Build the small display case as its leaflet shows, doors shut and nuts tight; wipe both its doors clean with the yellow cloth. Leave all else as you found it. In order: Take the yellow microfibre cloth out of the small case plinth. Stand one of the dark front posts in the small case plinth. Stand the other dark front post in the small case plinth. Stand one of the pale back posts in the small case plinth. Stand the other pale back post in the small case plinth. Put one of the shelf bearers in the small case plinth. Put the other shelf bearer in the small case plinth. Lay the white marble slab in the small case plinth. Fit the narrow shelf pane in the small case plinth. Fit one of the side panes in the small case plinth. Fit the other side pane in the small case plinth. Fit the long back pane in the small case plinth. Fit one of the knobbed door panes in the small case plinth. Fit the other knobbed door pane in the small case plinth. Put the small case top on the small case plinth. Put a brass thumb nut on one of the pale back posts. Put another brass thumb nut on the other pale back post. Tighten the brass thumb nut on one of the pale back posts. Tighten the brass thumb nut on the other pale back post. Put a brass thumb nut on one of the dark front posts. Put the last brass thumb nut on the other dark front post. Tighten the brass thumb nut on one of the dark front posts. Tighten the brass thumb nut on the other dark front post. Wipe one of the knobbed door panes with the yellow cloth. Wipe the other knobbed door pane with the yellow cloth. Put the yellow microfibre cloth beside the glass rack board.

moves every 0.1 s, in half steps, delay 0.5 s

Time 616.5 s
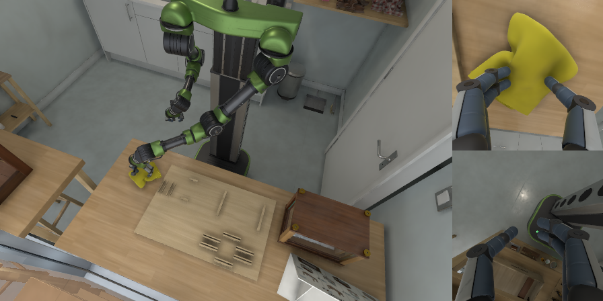C557 R437798504500593536597491523031t500475645i512524646m488524647e470725572 L405795404500600499402500520055t500537646i512464646m488465647e499724438

Lm500499500
L504500502
hold
hold
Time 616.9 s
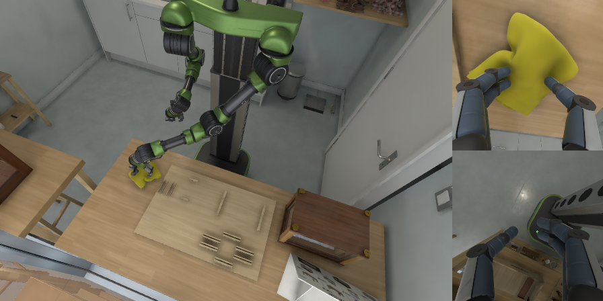C557 R438798505500593536597491523031t500475645i512524646m488524647e470725572 L405795404500600499402500520055t500536646i512464646m488465647e499724438

L504502502
L504504502
Lt500499500i500501500m500500501
Lt500495500i500505500m500505500
hold
L502504502t500495500i500505500m500505500
Lt500495500i500505500m500505500
Lt500495500i500505500m500505500
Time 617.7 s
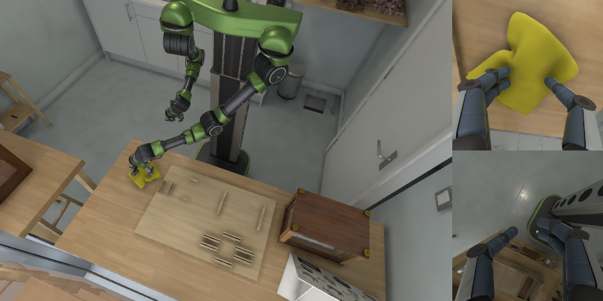C557 R437798504500593536597491523031t500475645i512524646m488524647e470725572 L405795405500600499402500520055t500537646i512465647m488465646e499724438

Lt500495500i500505500m500505500
Lt500495500i500505500m500505500
Lt500494500i500505500m500505500
Lt500494500i500505500m500505500
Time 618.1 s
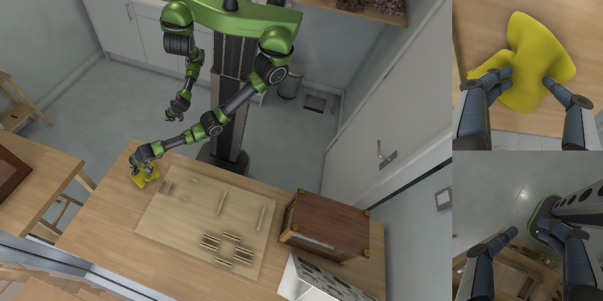C557 R438798504500593536597491523031t500475645i512524646m488524647e470725572 L405795405500600499402500520046t500532646i512468647m488469647e499724438

Lt500494500i500505500m500505500
Lt500494500i500505500m500505500
L504504500t500494500i500505500m500505500
Lt500494500i500505500m500506500
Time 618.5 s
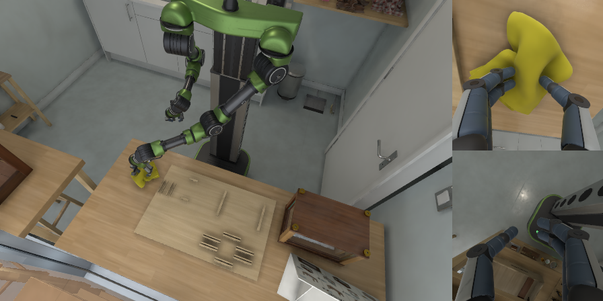C557 R437798505500593536597491523031t500475645i512524646m488524647e470725571 L405795405500600499402500520037t500527646i512472647m488473647e499724438

Lt500494500i500505500m500506500
Lt500494500i500505500m500506500
Lt500494500i500505500m500506500
Lt500493499i500505500m500507499
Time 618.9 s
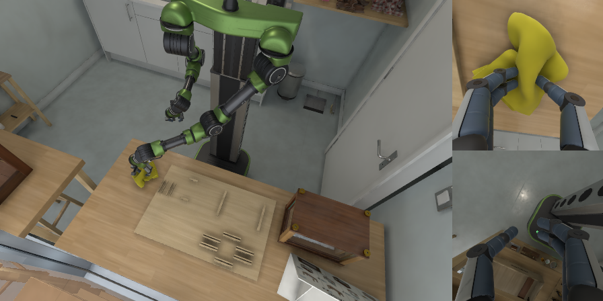C557 R437798505500593536597491523031t500475645i512524646m488524647e470725571 L405795405500600499402500520026t500520646i512477647m488478647e499724438

Lt500498499i500506500m500507499
Li500506500m500507499
Li500507499m500502499
Li500507499
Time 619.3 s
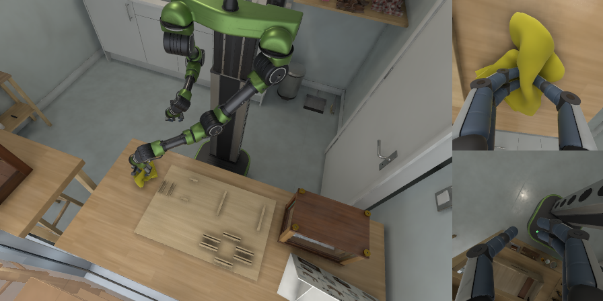C557 R438798505500593536597491523031t500475645i512524646m488524647e470725572 L405795405500600499402500520016t500515646i512481647m488482647e499724438

L502504502t500492497i500506498m500507498
Lt500482491i500514494m500515494
Lt500473485i500521490m500523490
Lt500472484i500522489m500523489
Li500521490
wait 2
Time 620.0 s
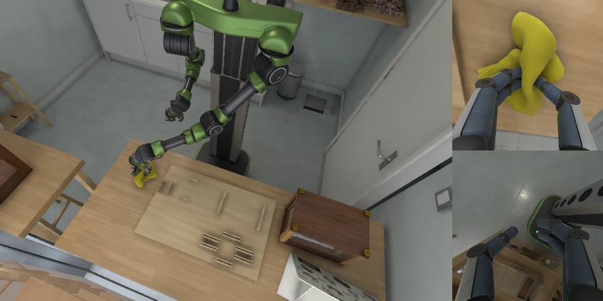C557 R438798505500593536597491523031t500475645i512524646m488524647e470725572 L405795405500600499402500520012t500515646i512486647m488485647e499724438

hold
L502482500
L504464500
L504438500
L502418500
L502402500
L504396500
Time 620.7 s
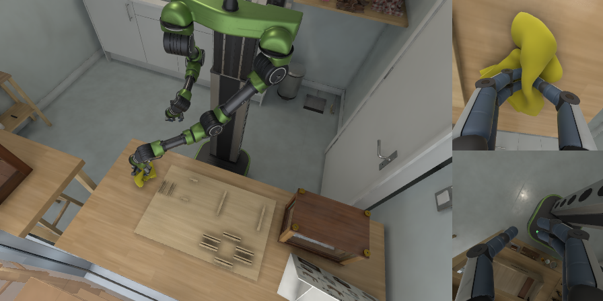C557 R437798504500593536597491523031t500475645i512524646m488524647e470725572 L405796405500600499402500520007t500512644i512488646m488488646e499724438

L510400494
L518410484
L539434463498502496500
L559458439498502494500
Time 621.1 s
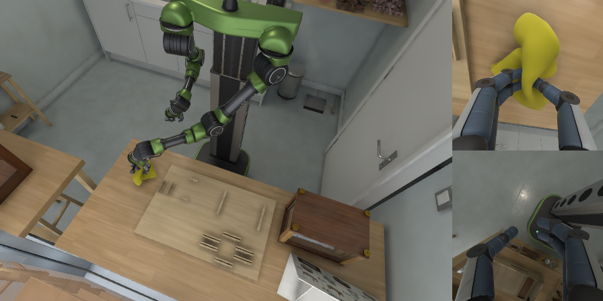C557 R437798504500593536597491523031t500475645i512524646m488524647e470725572 L405788404500600499402500520007t500512644i512488646m488488646e501725438

L582478418496504494500
L598488406496506494500
L614492396494510496500
L626492391494512498500
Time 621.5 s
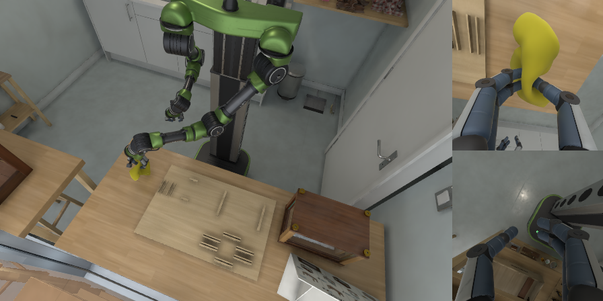C557 R437798504500593536597491523031t500475645i512524646m488524647e470725572 L406772404500600499402500520007t500512644i512488646m488488646e501726438

L634490389492516500500
L640490389490520502500
L646488393488524506500
L650488399486528510500
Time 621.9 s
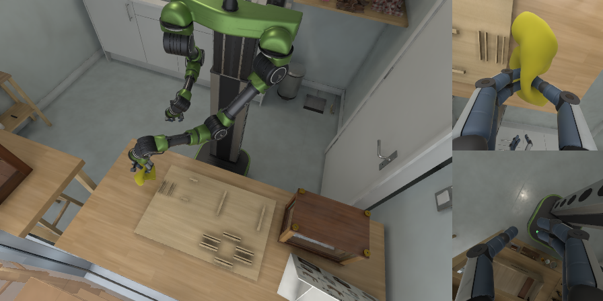C557 R437798504500593536597491523031t500475645i512524646m488524647e470725572 L417767392503600497402503522007t500512644i512488646m488488646e506728433

L654486403482530512500
L656482407480532514500
L658480411476534515500
L660478415472534519500
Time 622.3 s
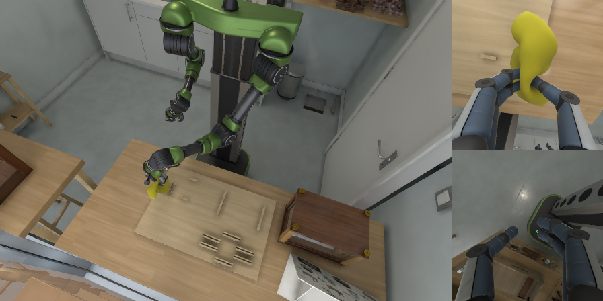C557 R437798504500593536597491523031t500475645i512524646m488524647e470725572 L438766374502600493404504529007t500512644i512488646m488488646e516732428

L662476419466534521500
L664472423460534521500
L666470427454534519500
L665466433450532519500
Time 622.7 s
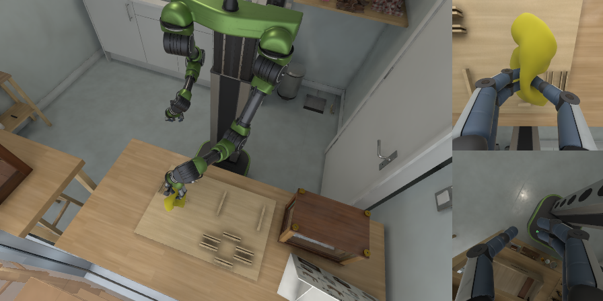C557 R438798504500593536597491523031t500475645i512524646m488524647e470725572 L462763358494599484410502544007t500512644i512488646m488489646e530737425

L667460441446530519500
L659458451446526517500
L617466468458518511500
L564480483
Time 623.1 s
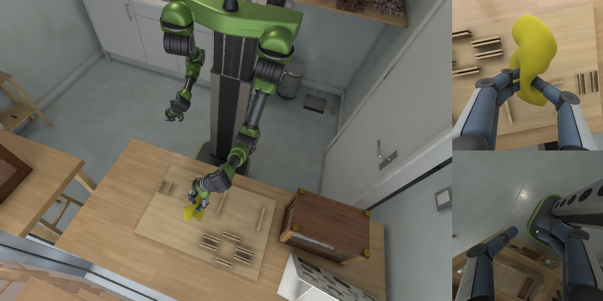C557 R438798504500593536597491523031t500475645i512524646m488524647e470725572 L488760344479593469420502560006t500512644i512488646m488489646e544742425

hold
hold
hold
hold
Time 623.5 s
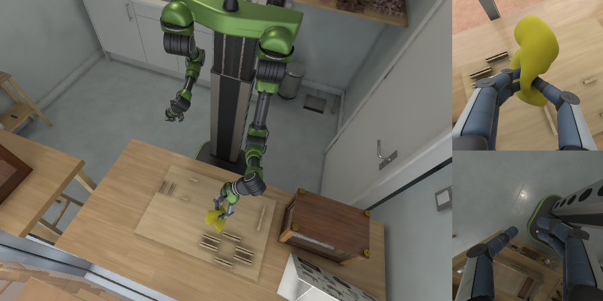C557 R438798504500593536597491523031t500475645i512524646m488524647e470725571 L515754334463578449430513570006t500512644i512488646m488489645e557745427

hold
hold
L500498504
hold
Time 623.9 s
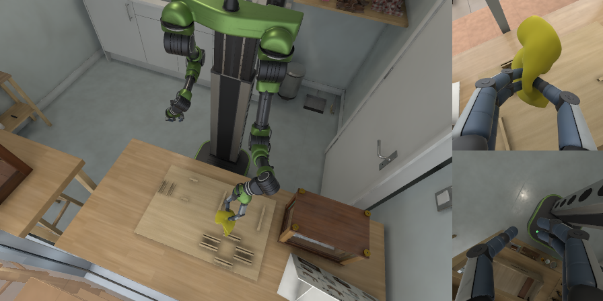C557 R438798504500593536597491523031t500475645i512524646m488524647e470725572 L523751332459571443433519572006t500512644i512488646m488489645e560746429

hold
hold
hold
L552478493478508502500
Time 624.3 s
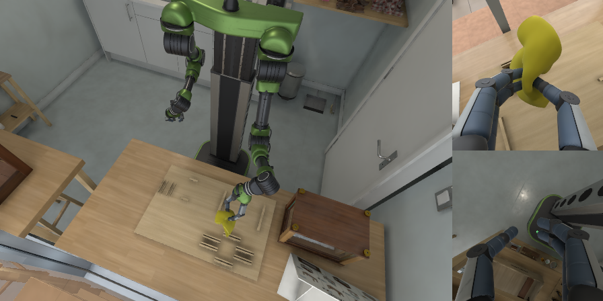C557 R438798504500593536597491523031t500475645i512524646m488524647e470725572 L523751332459571443433519571006t500512644i512488646m488489645e560746429

L604456486456514503500
L648440483438518505500
L664436485432520503500
L668434494430518499500
L668434500430516495500
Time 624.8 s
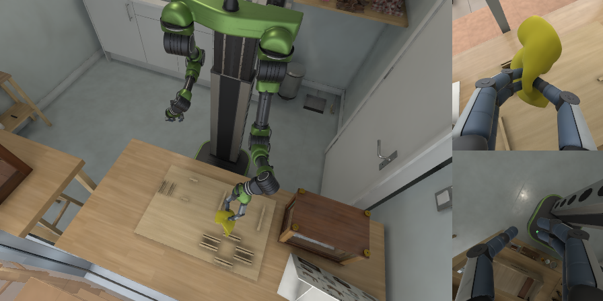C557 R438798504500593536597491523031t500475645i512524646m488524647e470725572 L523751332459571443433519572006t500512644i512488646m488489645e560746429

L666436509432512489500
L666436517432510483500
L667442528436506477500
L667446536441504473500
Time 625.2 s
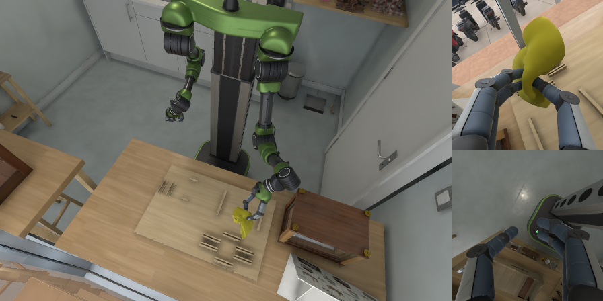C557 R438798504500593536597491523031t500475645i512524646m488524647e470725571 L545742329451549428439540568006t500512644i512488646m488489645e567747432

L667458546447502469500
L667468552451500465500
L667480560459496463500
L665490565465492461500
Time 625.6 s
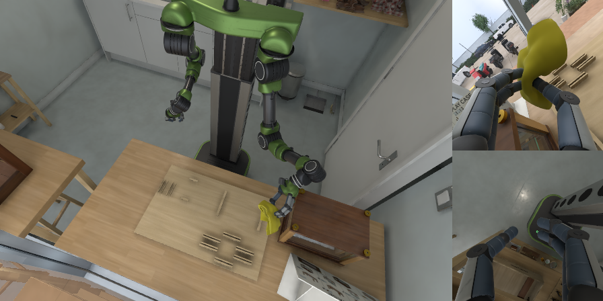C557 R438798504500593536597491523031t500475645i512524646m488524647e470725571 L572731330448523418447567552006t500511644i512487646m488489645e576747435

L662500573471490461500
L660510579477488460500
L656520583483486460500t500475486
L652530585489486460500
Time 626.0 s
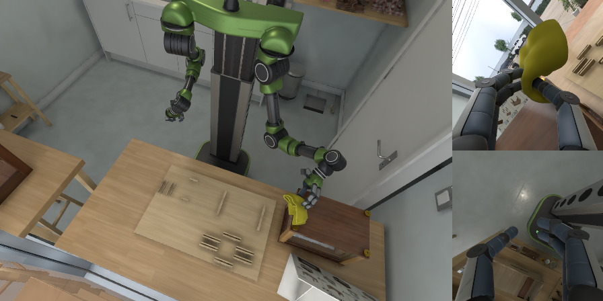C557 R438798504500593536597491523031t500475645i512524646m488524647e470725572 L599724337450506414461587529006t500511644i512487646m488489645e584746438

L642550585495484462500
L628568581501486464500
L601592568509488470500
L575608554516490476500
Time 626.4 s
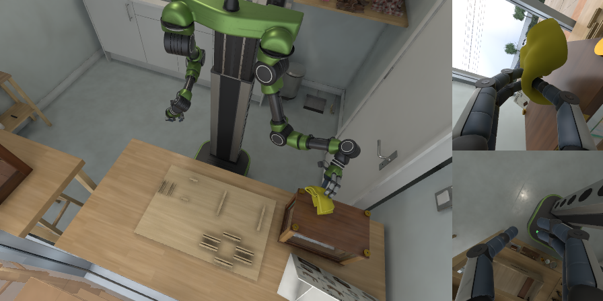C557 R438798504500593536597491523031t500475645i512524646m488524647e470725572 L626724349455503411480597513006t500511644i512487646m488489645e592745442

L543616535520494484500
L520614518520498488500
L498594494516500492500
L485568472512500494500
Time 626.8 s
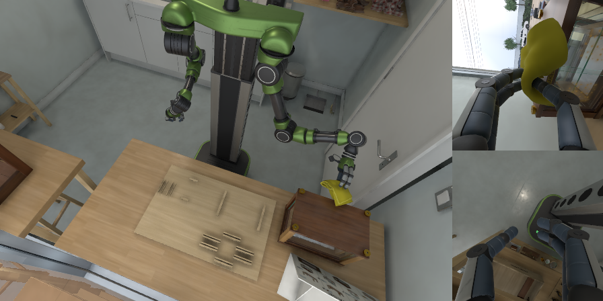C557 R438798504500593536597491523031t500475645i512524646m488524647e470725572 L649733363463509407499600510006t500511644i512487646m488490645e598744448

L479538456508500496500
L477518452
L483506466
hold
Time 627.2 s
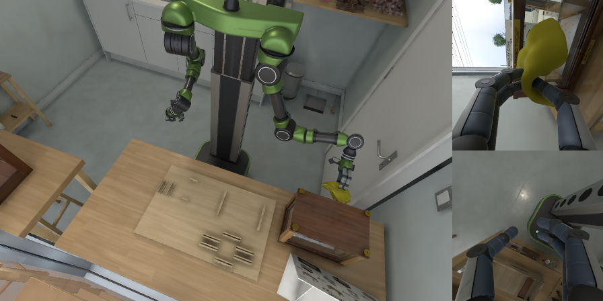C557 R438798505500593536597491523031t500475645i512524646m488524647e470725572 L657751369467521408507598519005t500511644i512487646m488490645e598745450

L496498494
hold
hold
hold
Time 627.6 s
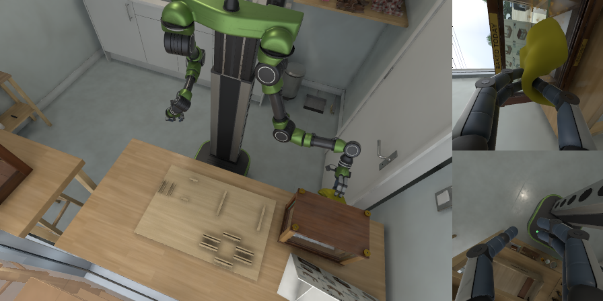C557 R438798504500593536597491523031t500475645i512524646m488524647e470725572 L654758362467525409509597524005t500511644i512488646m488490645e597745449

hold
hold
L496496500
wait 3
L488500484502498500500
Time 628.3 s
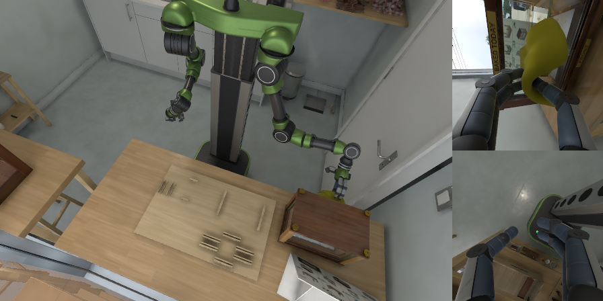C557 R438798504500593536597491523031t500475645i512524646m488524647e470725572 L654759360467525409509597524005t500511644i512488646m488490645e596745448

L483500468
L477500454
L477498450
L483498462500500498500
hold
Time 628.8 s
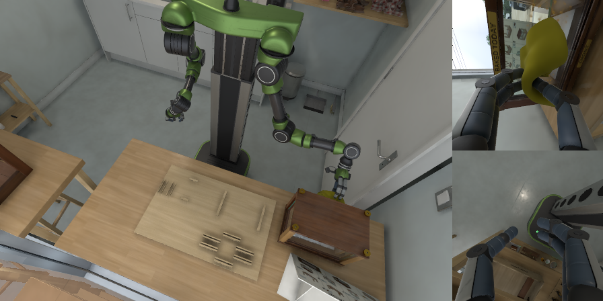C557 R438798504500593536597491523031t500475645i512524646m488524647e470725572 L653758360467525409509597524005t500511644i512488646m488490645e596745448

hold
hold
hold
hold
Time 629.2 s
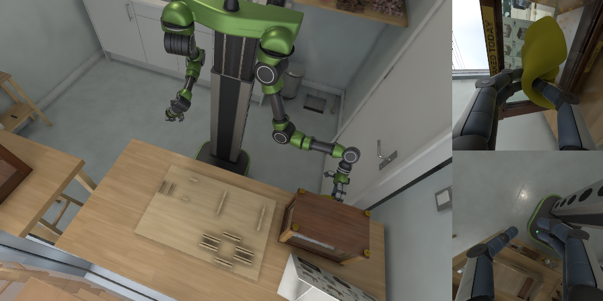C557 R438798504500593536597491523031t500475645i512524646m488524647e470725572 L650759353468526409508597525005t500511644i512488646m488490645e596745445

L498510498
L498534498
L498560498
L496578498498500500500
L496584498
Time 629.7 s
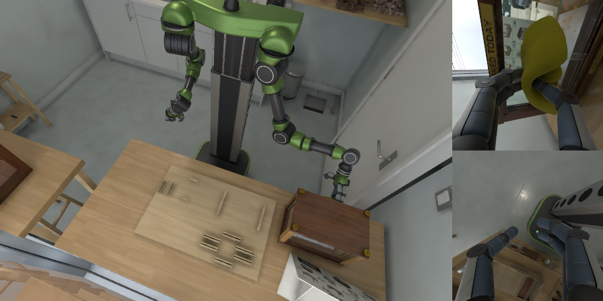C557 R438798505500593536597491523031t500475645i512524646m488524647e470725572 L650759352468526409509596525005t500511644i512488646m488490645e596744444

L496586498
L496582498
L496574498
L502556496
